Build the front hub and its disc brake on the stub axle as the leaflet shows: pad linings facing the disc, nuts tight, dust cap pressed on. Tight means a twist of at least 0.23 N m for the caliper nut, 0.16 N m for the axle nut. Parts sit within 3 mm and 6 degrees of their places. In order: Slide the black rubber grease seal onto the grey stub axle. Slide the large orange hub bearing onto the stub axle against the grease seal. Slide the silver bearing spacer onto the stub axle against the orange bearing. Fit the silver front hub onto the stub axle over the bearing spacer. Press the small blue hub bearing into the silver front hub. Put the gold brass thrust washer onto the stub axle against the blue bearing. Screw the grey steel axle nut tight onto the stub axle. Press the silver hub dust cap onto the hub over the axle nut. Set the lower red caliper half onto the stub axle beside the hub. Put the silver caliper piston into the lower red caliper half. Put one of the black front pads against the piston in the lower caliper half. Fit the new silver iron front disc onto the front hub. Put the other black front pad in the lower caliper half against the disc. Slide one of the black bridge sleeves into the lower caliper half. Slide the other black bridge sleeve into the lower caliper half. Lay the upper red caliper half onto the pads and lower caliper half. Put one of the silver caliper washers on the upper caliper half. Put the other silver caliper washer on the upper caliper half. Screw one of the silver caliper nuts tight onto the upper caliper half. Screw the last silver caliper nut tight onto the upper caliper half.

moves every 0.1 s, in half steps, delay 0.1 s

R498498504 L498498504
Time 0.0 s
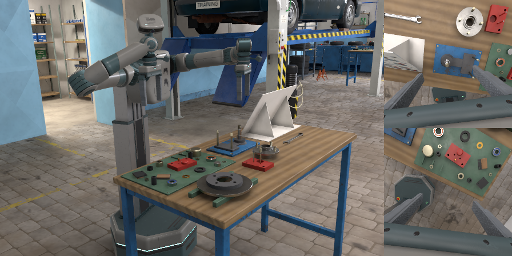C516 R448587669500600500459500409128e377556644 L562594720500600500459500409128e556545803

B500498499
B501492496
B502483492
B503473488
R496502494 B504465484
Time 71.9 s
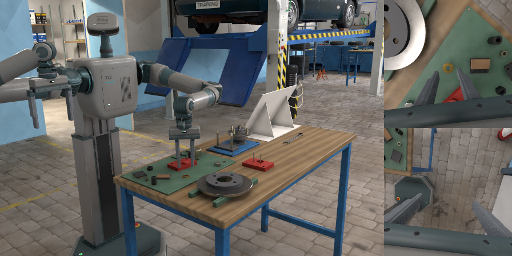C516 R365587582500600500433500425128e288556579 L487647614500600500400500495046e519580693

L498522502
L498546502e492522498
L498560504e492528500
L500554502
L500540502
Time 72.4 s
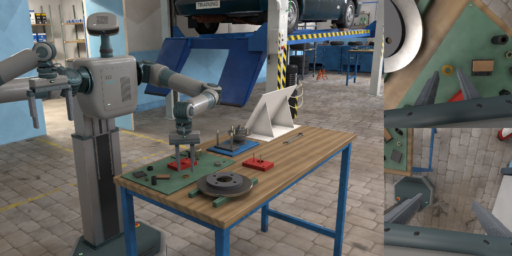C516 R365587582500600500433500425128e288556579 L486653614500600501400500495046e518583693

L500528502
L500516504
hold
hold
L500500502498498500478
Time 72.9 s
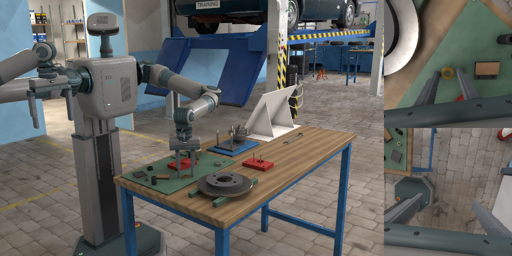C516 R365587582500600500433500425128e289556579 L486658614500600500400500495046e517586694

hold
hold
L500498502500500500500
hold
hold
hold
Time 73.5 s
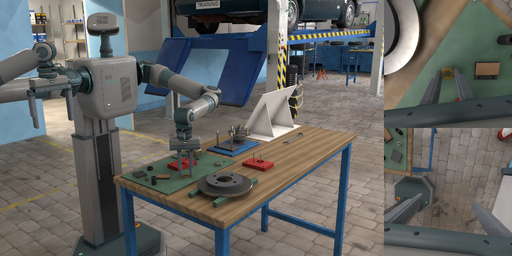C516 R365587582500600500434500425128e289556579 L487658614500600500400500494033e518586694

L500478502
L500456504
L505424510
L513406525
L535408558
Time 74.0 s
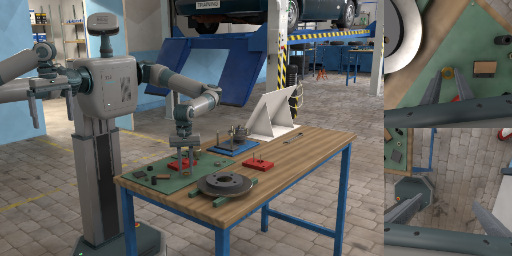C516 R365587582500600500433500425128e289556579 L487653614500600500400500494033e518583694

L560420594
L581438625e571462617
L590450642
L593458648
L593462650
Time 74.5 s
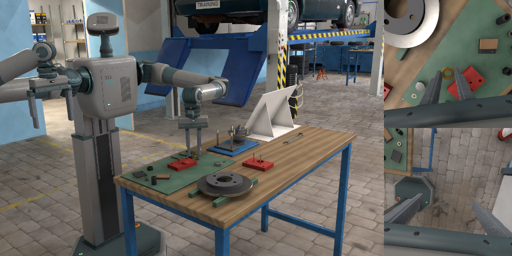C516 R365587582500600500434500425128e288556579 L498638631500600499400500494033e530575711

L593462650
L593464648
L595464650
L595466650e516474661
L595464648e506472657
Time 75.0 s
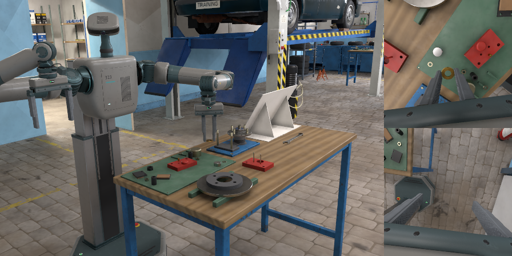C516 R365587582500600500433500425128e288555580 L516631660500600499400500494033e539571742

L593464648e497472652
L593470648e487476649
Re506508494 L593476650e479478647
L595484650e471480641
L593490650
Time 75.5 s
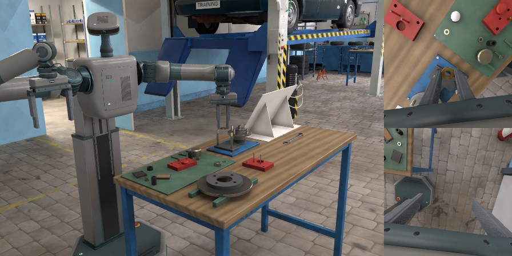C516 R365587582500600500433500425128e288555580 L535625688500600499400500494033e538566773

L590496642
L582502631
L571510615
L560518596
L542526569
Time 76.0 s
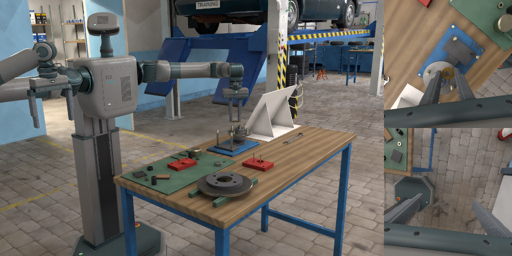C516 R365587582500600500433500425128e288556579 L552624715499600499400499494033e531564798

L527532544
L513526523
hold
hold
hold
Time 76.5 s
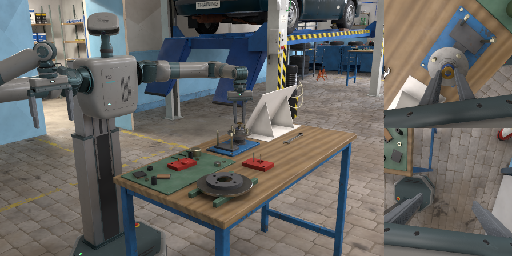C516 R365587582500600500433500425128e288556579 L558630724500600500400500494033e528565804

hold
hold
hold
L496498498
hold
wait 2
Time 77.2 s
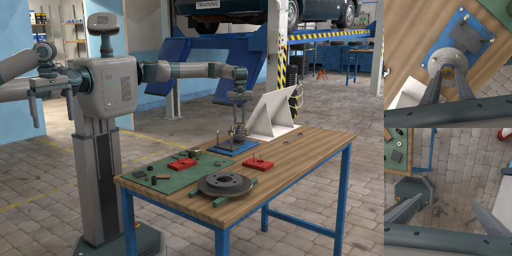C516 R365587582500600500433500425128e288556579 L558630724500600500400500494033e528565804

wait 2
L500502504
L500506504
L500510504
L498512504
L498514502
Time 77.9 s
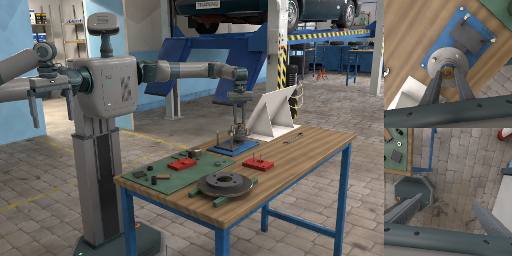C516 R365587582500600500433500425128e288556579 L558631724500600500400500494033e528565804

L498514502
L498514502
L498514502
L498514502
L498514500
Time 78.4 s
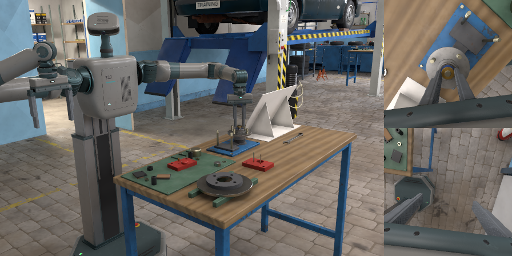C516 R365587582500600500433500425128e288556579 L558634725500600500400500494033e528566804

L498514500
L498512502
hold
L498502502
hold
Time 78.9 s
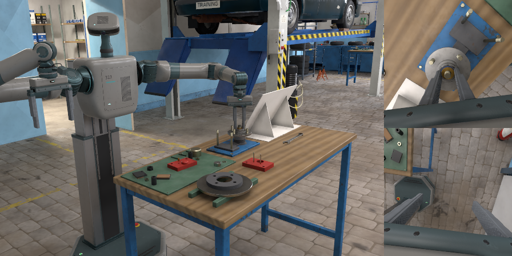C516 R365587582500600500433500425128e288556579 L558636724500600500400500494033e528567804

hold
L498500502500500500515
L498500502500500500509
hold
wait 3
L500480502
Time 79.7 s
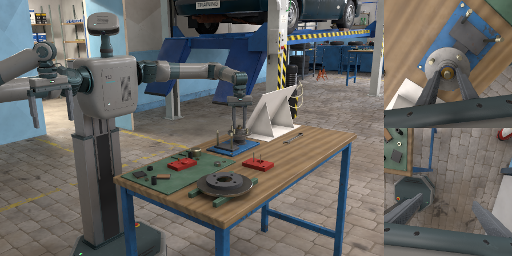C516 R365587582500600500433500425128e288556579 L558636724500600500400500494042e528567804

L498460500
L485438489500496498500
L466430474500490500500e511480481
L431440450500480500500e518482465
L402456426500470500497
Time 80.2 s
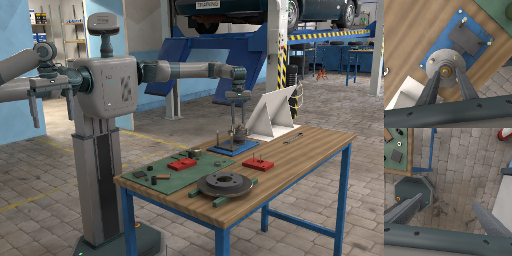C516 R365587582500600500433500425128e288556579 L555628722500600500400500491042e528565804

L379476410500466500500
L370490402500464502500
L366498400500462502500
L364502400500462502500e537512388
L364510400500462502500e534516374
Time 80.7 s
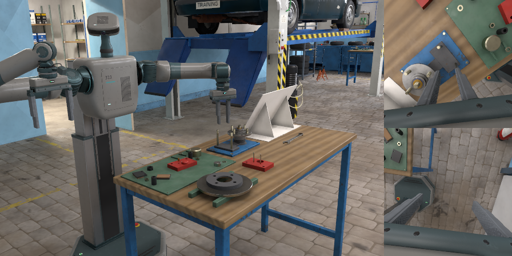C516 R365587582500600500433500425128e288556579 L532624704501600500405501468039e534565791

Re502502498 L364516400500462502500e530516366
L364524400498462502500
L364528400498462502500
L366528402498462502500
L366530402498462502500
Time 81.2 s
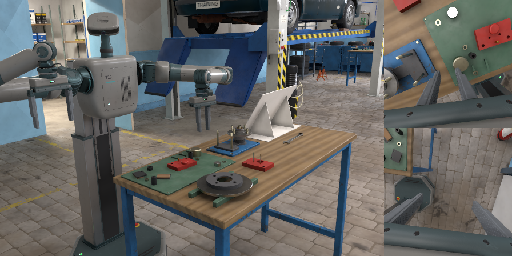C516 R365587582500600500433500425128e288556579 L503629682501600501418501443039e540570758

L366528402498462502500
L366528400498460502500e473532326
L366528400498460502500
L366530402498462502500
L368530402498462500500
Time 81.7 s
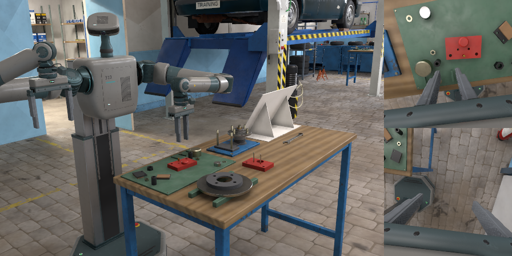C516 R365587582500600500433500425128e288556579 L480634664500600501434501425039e536575730

L370530404498462500500
L377530410498464500500
L387530419498468502500
L402532432498472502500
L419532441498476502500
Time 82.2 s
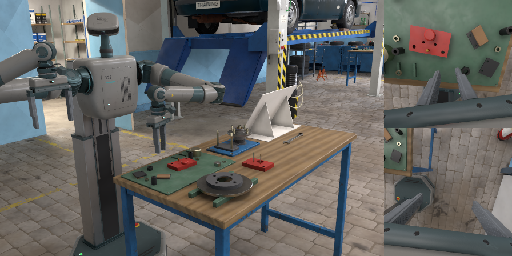C516 R365587582500600500433500425128e289556579 L455640645500600501454501411039e523582700

L439532456498480500500
L458530469498486500500
L475522484
L488512493498496500500
hold
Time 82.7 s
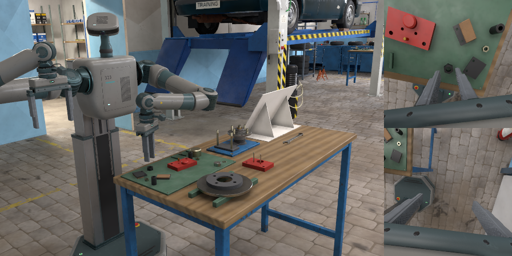C516 R365587582500600500433500425128e289557579 L445646638500600501464501407039e513588688

hold
hold
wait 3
L502498504
hold
hold
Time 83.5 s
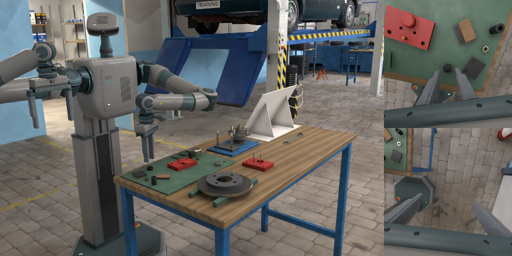C516 R365587582500600500433500425128e289557579 L445647637500600500465500406039e512588688

hold
L500520504500502502500
L500542504
L500554504e497526510
L500550502500502500500
L500538502
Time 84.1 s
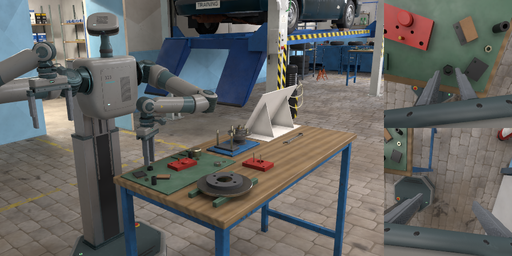C516 R365587582500600500433500425128e289557579 L445652638500600500464500407039e512591689

L498526502
L498514502
L500506502
hold
L502500502498500500478
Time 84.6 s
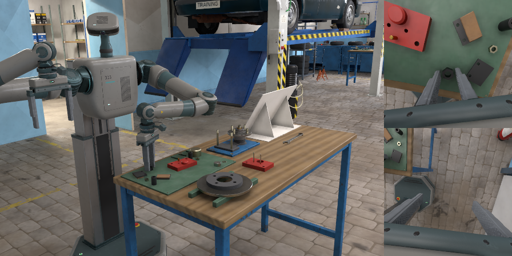C516 R365587582500600500433500425128e289556579 L445657638500600501463500407039e512593690

hold
L500498504
hold
hold
hold
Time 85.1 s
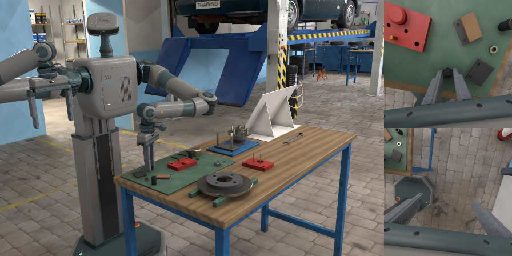C516 R365587582500600500433500425128e289556579 L445657638500600500463500407026e512594690

L500478502
L500456504
L508426506500496500500
L519410517500492500500
L552410541500480500500
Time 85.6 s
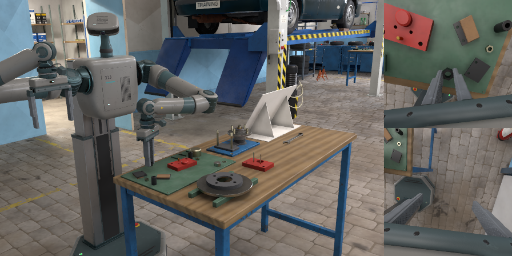C516 R365587582500600500433500425128e289556579 L446649638500600500465500406026e513589690

L584422569502468500500
L613440591502458500500
L628454602502454500500
L634462606500454500500
L636466606502454500500e574470663
